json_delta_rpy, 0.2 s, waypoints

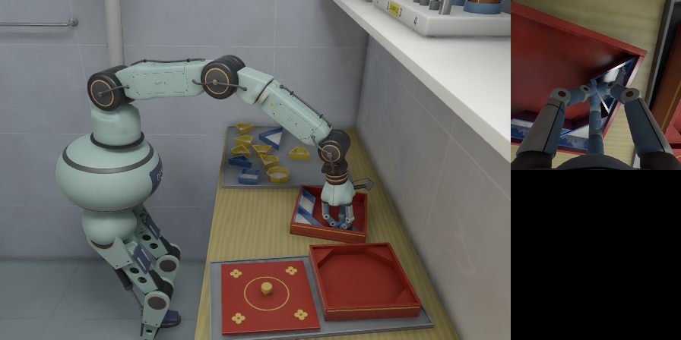R 659 -262 34, 17 -2 -99, -45 -89 -6, 0, tips 0 -7 145, 8 5 146, -6 2 145. Base. Camera 392 -1236 773, 2 87 -50, 100 -1 1

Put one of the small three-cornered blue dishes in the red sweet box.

{"arm": {"position": {"x": 0.1, "y": -0.1, "z": -1.6}, "rotation": {"roll": -0.1, "pitch": -0.1, "yaw": 0.0}, "grip": 0.05, "thumb": {"thumb_x": 0.0, "thumb_y": 14.4, "thumb_z": -8.3}, "index": {"index_x": -20.1, "index_y": -12.1, "index_z": -14.1}, "middle": {"middle_x": 18.2, "middle_y": -9.0, "middle_z": -13.1}}}
